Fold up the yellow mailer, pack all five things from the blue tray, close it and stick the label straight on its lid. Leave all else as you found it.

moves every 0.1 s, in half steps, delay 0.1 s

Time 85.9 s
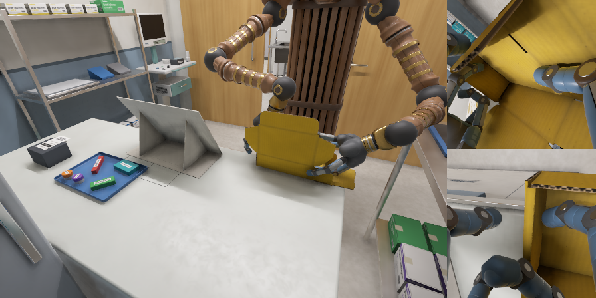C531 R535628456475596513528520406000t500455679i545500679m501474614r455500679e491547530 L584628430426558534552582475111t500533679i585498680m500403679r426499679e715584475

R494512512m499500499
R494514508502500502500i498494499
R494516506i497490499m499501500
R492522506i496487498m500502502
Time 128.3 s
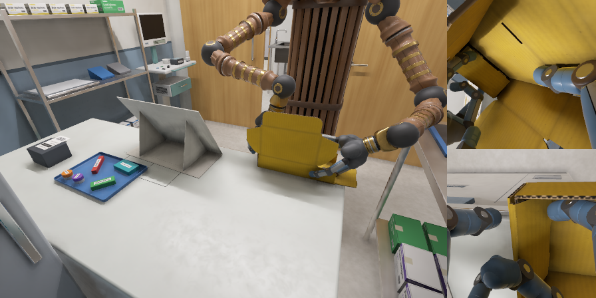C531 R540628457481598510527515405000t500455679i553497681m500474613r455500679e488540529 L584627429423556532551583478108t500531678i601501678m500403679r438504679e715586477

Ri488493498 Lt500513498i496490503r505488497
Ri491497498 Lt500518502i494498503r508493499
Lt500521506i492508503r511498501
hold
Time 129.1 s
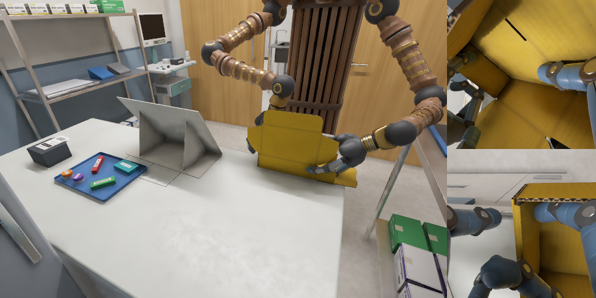C531 R540628457481598510527515405000t500455679i543490680m500474613r455500679e488540529 L583627429424557531552582478113t500536679i600500679m500403679r440497679e715585476

R490498498502494504500 Lt500491500i503508496r502512499
R476500497504490508500 Lt500499499i500500498r505507498
R476506501504490512500 Lt500510500i494491502r508500498
R482510503504496512500
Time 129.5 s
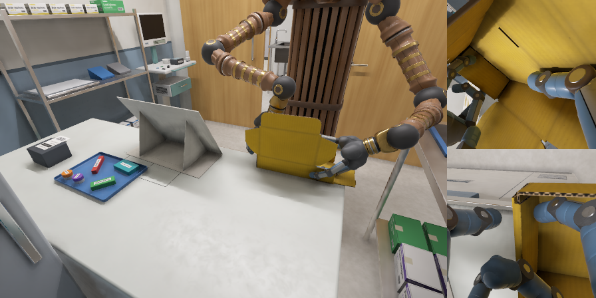C531 R537628456477597511531518407000t500455679i543490680m500474613r455500679e489538528 L584628428423555532551584479101t500523678i603508675m500403679r437509679e715586478

R488516504504498510500 Lt500517501i497494503r505487500
R490520504 Lt500518501i494496504r507487500
R490524504 Lt500519502i493496504r510487500
R490528506m501502506 Lt500522503i493496504r514487498
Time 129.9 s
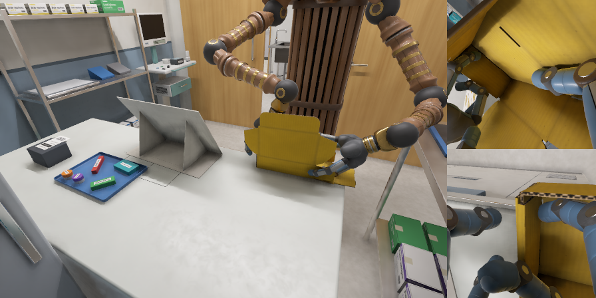C531 R536630456473595513531521407000t500455679i546493680m499473609r455500679e491538526 L583627429423555532551583478108t500531676i601499678m500403679r436501679e715586477

R490526508m502504512 Lt500524505i493498504r516488498
Rm502505515 Lt500526506i493500503r518490496
Rm503505515
hold
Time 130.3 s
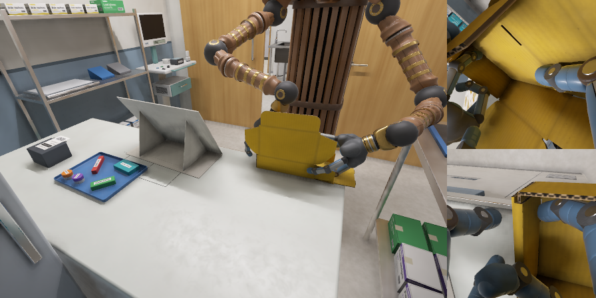C531 R536631455473595513531522407000t500455679i546492680m500472605r455500679e492539525 L583627429423556531552583478113t500536678i600500681m500403679r438495680e715585477

R490522510
hold
hold
R492508510
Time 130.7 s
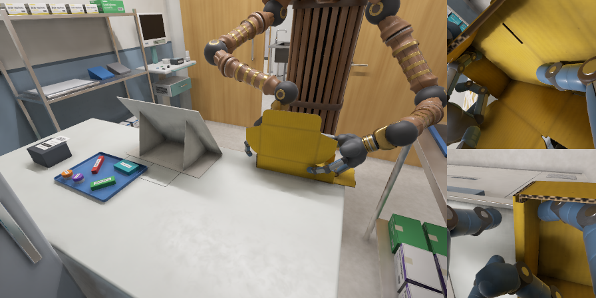C531 R536631455473595513531522407000t500455679i546491681m501472606r455500679e492539525 L583627429424556531552583478115t500537679i599500681m500403679r441493679e715585476

R496494508e496490500
R504482504m499502510
R512468500498498496500m497502510
R512452498491496480500m495501504
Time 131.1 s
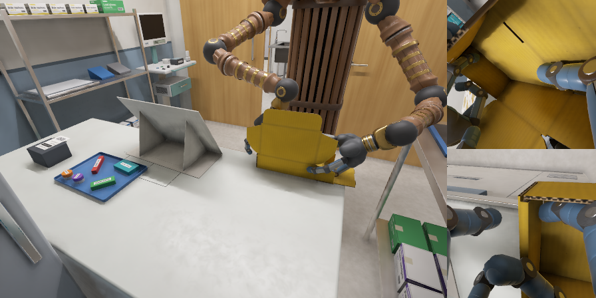C531 R536628456473595513531521407000t500455679i545492681m501475617r455500679e491537525 L583627429424557531552582478116t500538679i598500681m500403679r442493679e715585476

R508442498485496466500m499499498
R502448498483496465500m501499494e450502566
R500472500489498478500
hold
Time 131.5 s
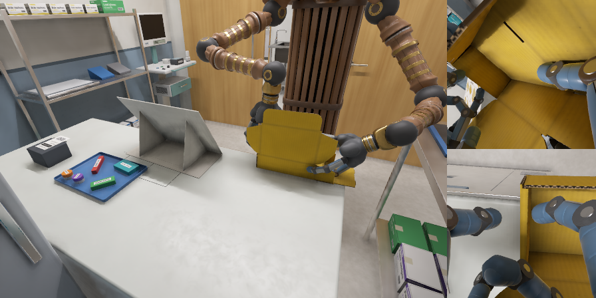C531 R538617455493600502536505407000t500455679i541489679m499475616r455500679e482536535 L583627429424556531552583478116t500539679i598500681m500403679r442493679e715585477

R504500500
hold
hold
L500500502500500500500
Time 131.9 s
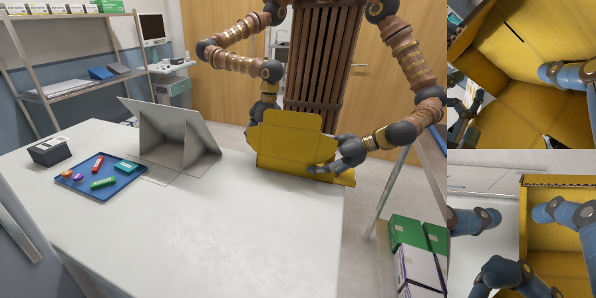C531 R538617455494600502536504407000t500455679i540489679m500474614r455500679e481536537 L583627429424556532552583479116t500539679i598500681m500403679r442493679e715585477

hold
Lt500492499i505500496r496512500
L502504502t500483498i507500495r493513500
Lt500484499r491513500
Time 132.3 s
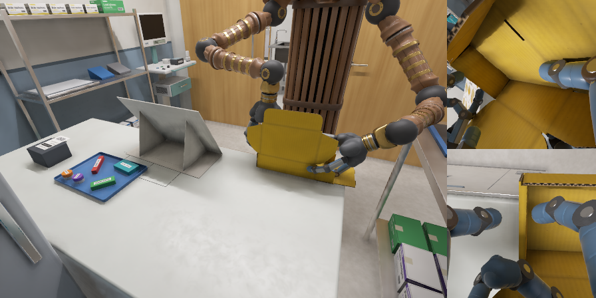C531 R538617454494600502536504407000t500455679i540489679m500474614r455500679e481536537 L583627429424557531553582479117t500539679i599500680m500403679r442496679e715585476

Li503501498r495508500
R500498502 Lt500504501i498500501r501499500
R500492502498500494500 L502504504500500504500t500508501i496500502r504496500
R502486502496500488500 L502510504502500506500t500508501r504494500
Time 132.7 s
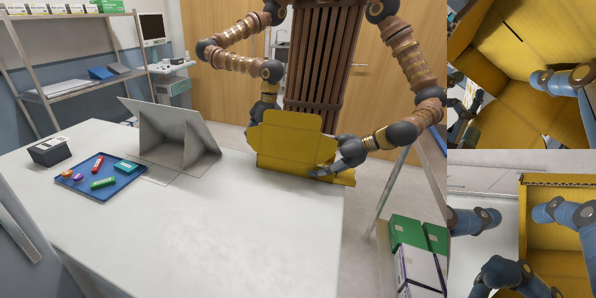C531 R539617454495600502536504407000t500455679i540489679m500474614r455500679e481536537 L583627429424556532552583479106t500528678i603500677m500403679r437505679e715585477

R502488502496500490500 L500510502502502506500
R500494500 Lt500508501
Lt500512501
Lt500515502
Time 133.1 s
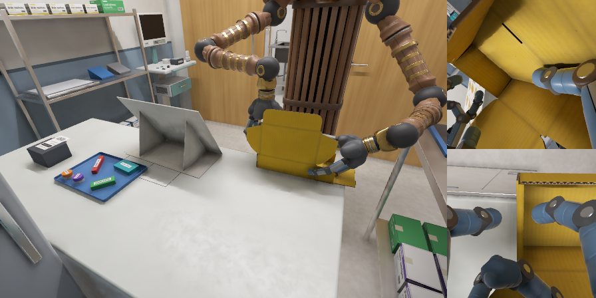C531 R539615454500600500536500407000t500455679i540489679m500474614r455500679e480537540 L583627429423555532551584479108t500531678i600500679m500403679r439500679e714586477

Lt500517502
Lt500517503
Ri504511500m500503512 L504512500502500506500
Rm500506515 Lt500511503
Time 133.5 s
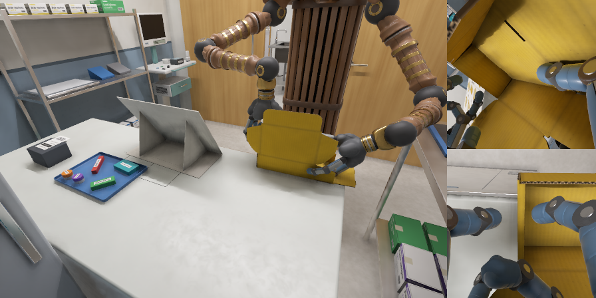C531 R539615454500600500536500407000t500455679i540489679m500474614r455500679e480537540 L582627429424556532552583478116t500539679i600500679m500403679r439500679e714585477

Rm500506515 Lt500507502
Rm500508515 Lt500503502
Rm500508514 Lt500500502
Rm501509514 Lt500498501
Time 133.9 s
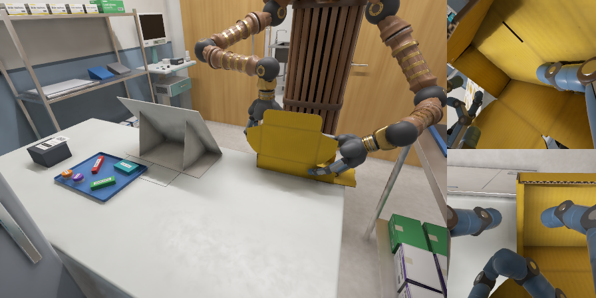C531 R539615454500600500536500407005t500455679i544500679m499480630r455500679e480537540 L583627429423556531552583478115t500537679i600500679m500403679r439500679e715585477

Rm501510514 Lt500498501
Rm500511513 Lt500499499
Rm500512513 Lt500501498
Rm500512512 Lt500503497
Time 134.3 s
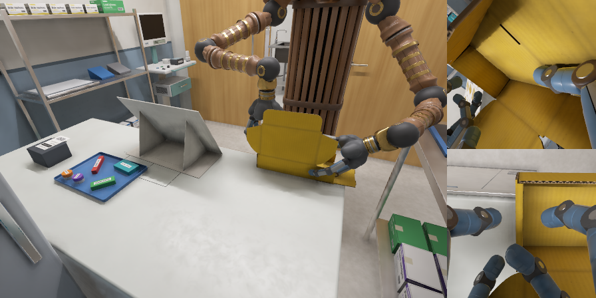C531 R539615454500600500536500407018t500455679i544500679m500493649r455500679e480537540 L584628428423556531552583478109t500532679i600500679m500403679r440500679e715586477

Rm500513512 Lt500507497
Rm500514511 Lt500511499
Rm500515510 Lt500514502
Rm500515510 Lt500517506
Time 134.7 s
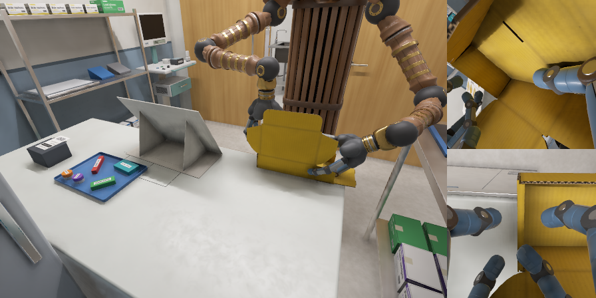C531 R539615454500600500536500407031t500455679i544500679m500506662r455500679e480537540 L583627429423556531552583478109t500532675i600500679m500403679r440500679e715585477

Rt500502500i498500499m500532514r502500500 Lt500515507
R504502498 Lt500509506
R506506496i499500500 Lt500504505
R506508496 Lt500502505
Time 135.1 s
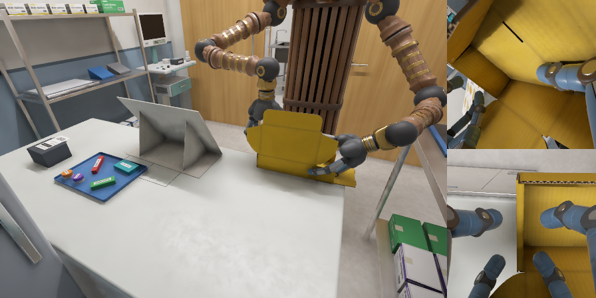C531 R539615454500600500536500407061t500457679i543500679m500538678r456500679e480537540 L583627429424556531552583478114t500537680i600500679m500403679r440500679e715585477

R504508498 Lt500502503
R504510500500498502500 Lt500503500
R502514500502498502500 Lt500505497
R500518500502500504500 Lt500510497
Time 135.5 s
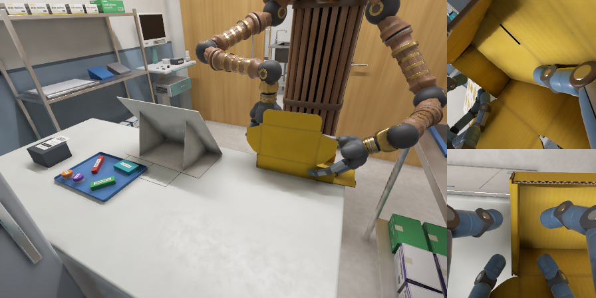C531 R540618453499600500537501407065t500457679i543500679m500542679r457500679e481538538 L584627428423555532551584479110t500533681i600500679m500403679r440500679e715586478

R498524502502500506500 Lt500511496
R498528502502500506500 Lt500512497
R498528500502500506500 Lt500513499
R498526500502500506500e512502486 Lt500514504
